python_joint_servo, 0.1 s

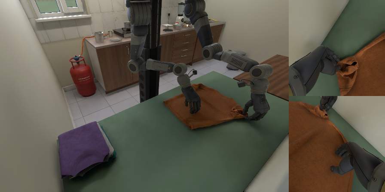R joints 13 -9 -37 101 -22 -60 29, 408 -79 816, 0 0 -100, 100 -3 0, 46, tips 15 16 125, 21 78 126, 4 77 125, -13 78 122, -28 80 109. L joints -5 47 -10 40 13 -64 -13, 630 99 828, -22 10 -97, -89 38 24, 9, tips 15 -35 124, 21 -59 126, 4 -60 125, -13 -60 121, -28 -61 110. Torso joints 658. Base. Camera 733 -627 1354, -66 44 -61, 57 82 -2
right.servo_j([0.224, -0.153, -0.643, 1.759, -0.388, -1.049, 0.508])
right.gripper.move(0.046)
right.move_thumb(0.015, 0.016, 0.125)
right.move_index(0.021, 0.078, 0.126)
right.move_middle(0.004, 0.077, 0.125)
right.move_ring(-0.013, 0.078, 0.122)
right.move_little(-0.028, 0.080, 0.109)
left.servo_j([-0.080, 0.814, -0.180, 0.698, 0.219, -1.113, -0.234])
left.gripper.move(0.009)
left.move_thumb(0.015, -0.035, 0.124)
left.move_index(0.021, -0.059, 0.126)
left.move_middle(0.004, -0.060, 0.125)
left.move_ring(-0.013, -0.060, 0.121)
left.move_little(-0.028, -0.061, 0.110)
torso.move(0.658)
base.move(0.000, 0.000, 0.000)

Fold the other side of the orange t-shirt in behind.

right.servo_j([0.225, -0.155, -0.642, 1.754, -0.389, -1.042, 0.508])
right.move_thumb(0.014, 0.017, 0.125)
right.move_index(0.021, 0.078, 0.125)
right.move_middle(0.003, 0.078, 0.125)
right.move_little(-0.027, 0.080, 0.109)
left.servo_j([-0.080, 0.815, -0.180, 0.696, 0.219, -1.113, -0.234])
left.gripper.move(0.014)
left.move_thumb(0.015, -0.033, 0.125)
left.move_index(0.021, -0.061, 0.125)
left.move_middle(0.004, -0.061, 0.125)
left.move_ring(-0.013, -0.062, 0.121)
left.move_little(-0.028, -0.063, 0.110)
